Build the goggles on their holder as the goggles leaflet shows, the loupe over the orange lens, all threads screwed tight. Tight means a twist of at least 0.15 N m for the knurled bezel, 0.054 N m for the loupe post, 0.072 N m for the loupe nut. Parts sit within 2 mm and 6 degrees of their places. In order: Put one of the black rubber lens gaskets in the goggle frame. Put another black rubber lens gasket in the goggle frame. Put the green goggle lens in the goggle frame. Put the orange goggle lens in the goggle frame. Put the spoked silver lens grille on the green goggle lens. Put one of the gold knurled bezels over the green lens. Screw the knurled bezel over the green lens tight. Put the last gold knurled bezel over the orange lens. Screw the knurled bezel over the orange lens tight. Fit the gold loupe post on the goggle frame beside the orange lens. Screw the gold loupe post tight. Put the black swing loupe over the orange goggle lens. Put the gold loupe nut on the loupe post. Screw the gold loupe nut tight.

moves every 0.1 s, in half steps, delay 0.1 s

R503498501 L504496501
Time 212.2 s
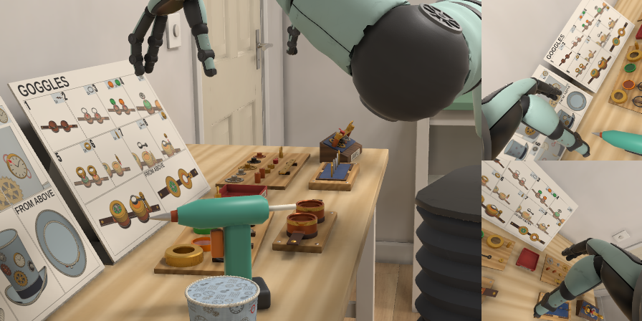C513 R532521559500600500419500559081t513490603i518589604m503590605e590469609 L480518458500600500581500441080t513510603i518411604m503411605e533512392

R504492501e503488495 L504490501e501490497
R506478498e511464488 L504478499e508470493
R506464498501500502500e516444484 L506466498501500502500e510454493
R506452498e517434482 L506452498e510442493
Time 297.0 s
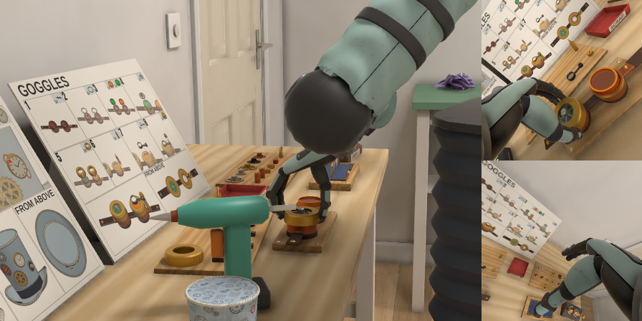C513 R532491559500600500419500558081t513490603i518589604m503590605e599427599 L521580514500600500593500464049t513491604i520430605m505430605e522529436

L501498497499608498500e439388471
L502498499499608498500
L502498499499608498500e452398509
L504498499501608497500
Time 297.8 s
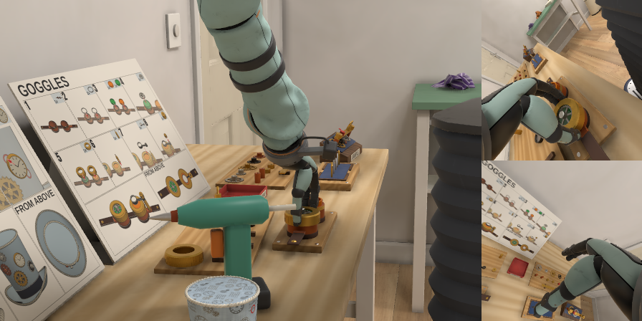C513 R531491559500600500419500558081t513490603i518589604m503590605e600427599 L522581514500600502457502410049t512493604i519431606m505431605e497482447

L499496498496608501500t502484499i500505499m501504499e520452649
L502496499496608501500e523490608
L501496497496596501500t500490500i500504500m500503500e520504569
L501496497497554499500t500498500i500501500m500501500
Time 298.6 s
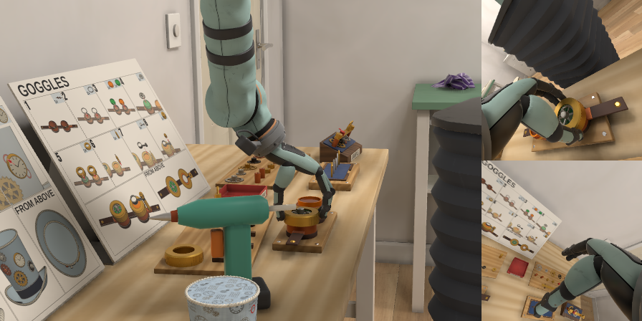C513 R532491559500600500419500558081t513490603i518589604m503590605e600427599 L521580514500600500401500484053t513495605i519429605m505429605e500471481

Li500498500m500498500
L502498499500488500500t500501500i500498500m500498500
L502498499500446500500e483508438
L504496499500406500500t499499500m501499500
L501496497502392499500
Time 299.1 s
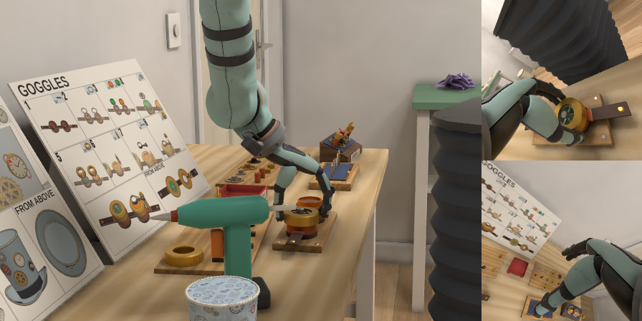C513 R532491559500600500419500558081t513490603i518589604m503590605e600427599 L521580514500600500406500466057t513496605i520426605m505427605e499472476

L501496497502392499500
L503496501502390499500
L503498501502390499500
L501498497500390500500
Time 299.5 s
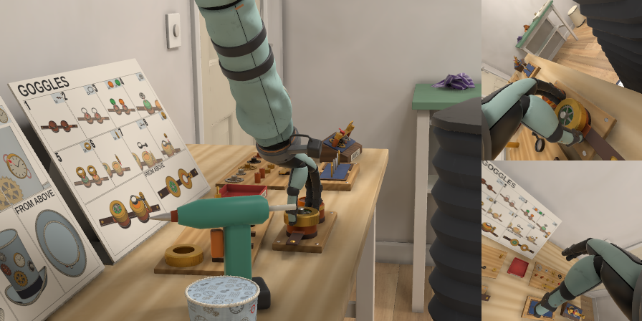C513 R532491559500600500419500558081t513490603i518589604m503590605e600427599 L522580514501600500461500408057t512496605i520426605m506426605e497478453

L499496496501390502500
L499496498501390504500e534594454
L500496500501390502500
L503496501501390502500
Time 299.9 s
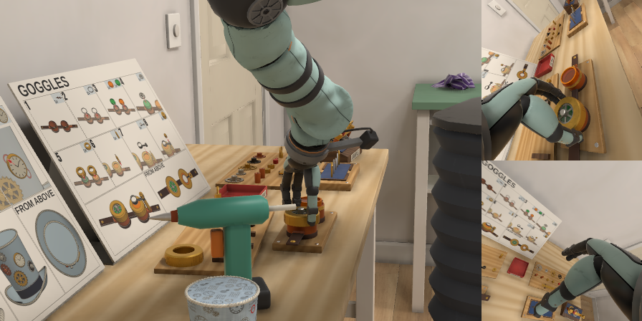C513 R532491559500600500419500558081t513490603i518589604m503590605e600427599 L521580514501600499542499409057t512496605i520426605m506426605e503497436

L504498501501390504500e546606527
L504498501501390504500
L504496501499406503500t500497500i500504500m500504500
L504498499499448503500t500495500i500505500m500505500
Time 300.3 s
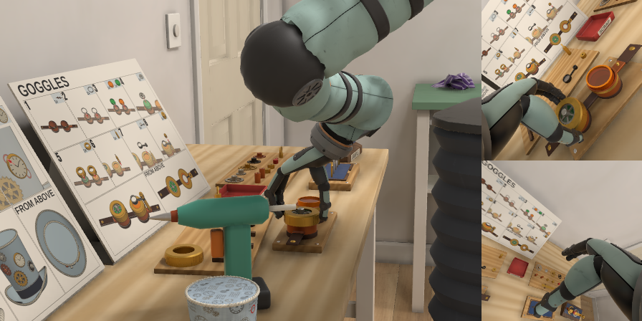C513 R532491559500600500419500558081t513490603i518589604m503590605e600427599 L521580514502600501596499471056t512496605i520426605m506426605e513519440

Lm500505500
L502498499499500503500t500499500i501500500m500501500
L502498499499516503500t501495500i500502500m500502500
L503498501501556502500t501489500i500504500m500504499
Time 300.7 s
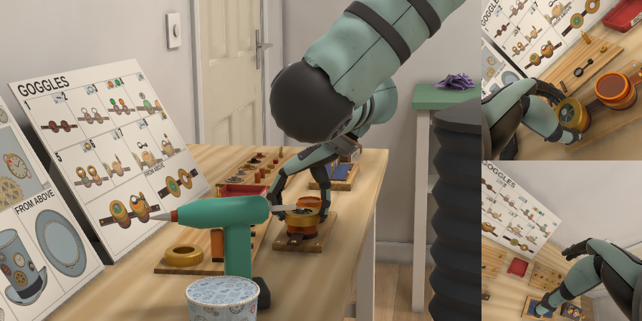C513 R532491559500600500419500558081t513490603i518589604m503590605e600427599 L521580514501600500600499492051t512494605i520429605m506430605e519527442

L503498501500590500500t501487499i499506500m500505499
L502498499499602498500m500505499
L502498499499606498500t501488499i499507500m500507499e452396475
L502498499501608497500t500488499
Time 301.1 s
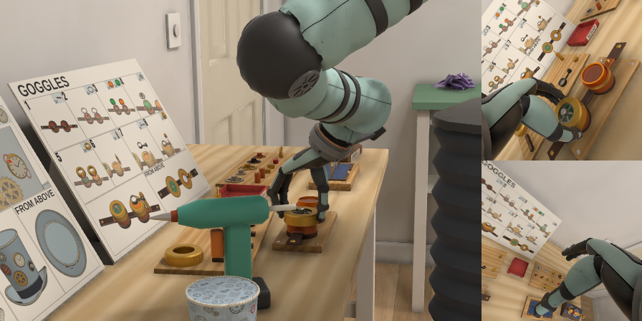C513 R532491559500600500419500558081t513490603i518589604m503590605e600427599 L521581514500600499573500432049t513491605i520430605m505430605e506505436

L504498499501606497500e468410504
L504498501499606498500
L504498501499606498500
L504498501501606497500
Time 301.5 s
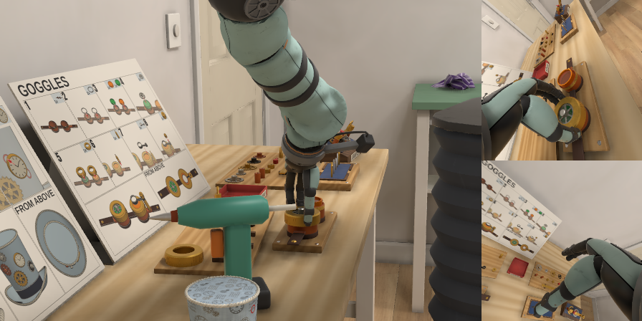C513 R532491559500600500419500558081t513490603i518589604m503590605e600427599 L521581514499600500510500401048t512491604i519430606m505430605e501491438

L503498501499606498500
L502498499498606501500e496438633
L501496497498592501500
L501496497496552499500
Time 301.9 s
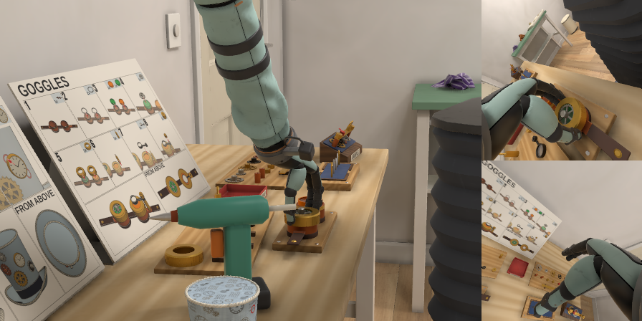C513 R532491559500600500419500558081t513490603i518589604m503590605e600427599 L521580514500600501429501430048t512492604i519431606m505431605e497473466

L501498497
hold
hold
L502496499500502500500t501492500i500504500m500504500
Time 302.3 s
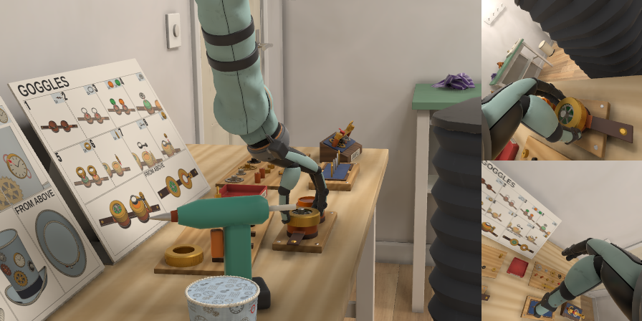C513 R532491559500600500419500558081t513490603i518589604m503590605e600427599 L521580514500600500420500441048t512492604i519431606m505431605e497472469

L502496499500496500500t501498500i500501500m500501500
L504496499500456500500t500501500i500499500m500499500
L504498501500414500500t500502500i500499500
L504498499500396500500t501502500i500498500m500498500
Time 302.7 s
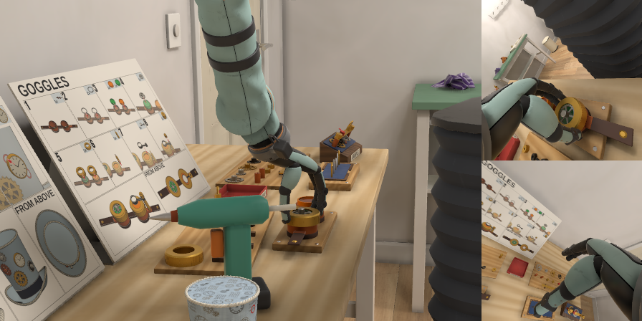C513 R532491559500600500419500558081t513490603i518589604m503590605e600427599 L521580514501600500428500430051t512493604i520430606m505430605e497473465

L503496497501390502500t501502500i500497500m500497500
L499496498501390502500i500498500
L497496499501390502500t500501500m500498500e538600413
L500496500501390502500
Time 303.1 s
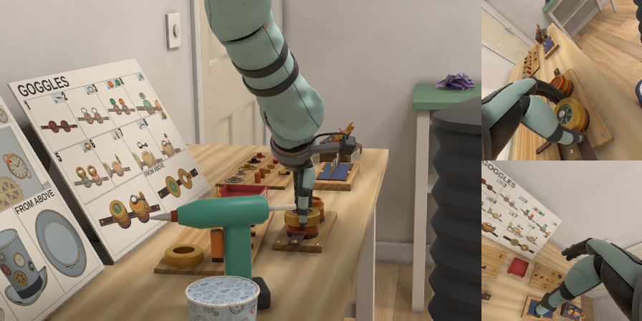C513 R532491559500600500419500558081t513490603i518589604m503590605e600427599 L522581514501600499501499400056t512496604i520427606m505427605e500488440

L500496500503396503500
L500494500503436503500t500499500i500499500e524556497
L503496501
L503498501501496502500
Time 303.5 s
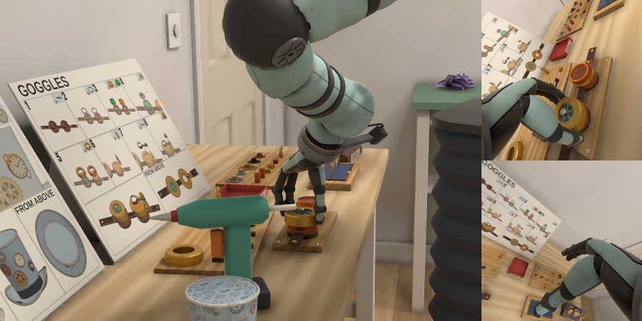C513 R532491559500600500419500558081t513490603i518589604m503590605e600427599 L521580514501600500564499423057t512496604i520427606m505426605e507505434

Lt500497500m500503500
Lt500495500i500502500m500505500
Lt500495500m500505500
Lt500495500
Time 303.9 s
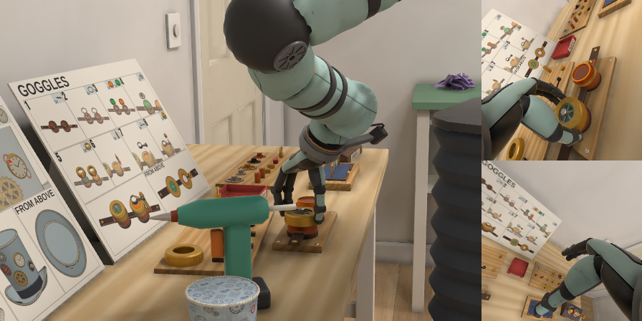C513 R532491559500600500419500558081t513490603i518589604m503590605e599427599 L521580514501600500566500424052t512493604i520427606m505429606e507506434

Lt500501500i500503500m500500499
Lt500501500
hold
Lt501496500i500499500m500502500
Lt501490500i500502500m500505500
Lt501485499i500505500m500507500
L502496499500506500500m500507499
L503498501500534500500t501486498i500506499m500508498
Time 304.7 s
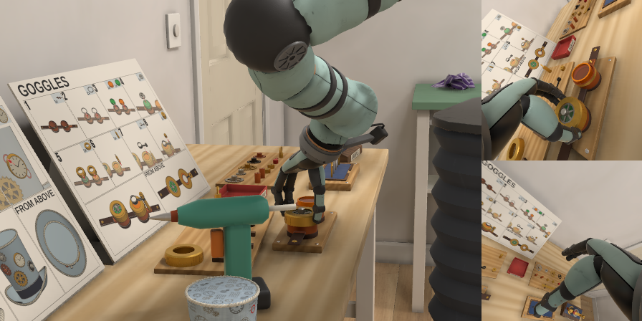C513 R532491559500600500419500558081t513490603i518589604m503590605e600427599 L521580514501600500565500424048t513491605i520429606m505430605e507505434

L503498501500564500500
L504498499500578500500m500508499e474434510
L502498499500576500500t500486499
L502496499500546500500
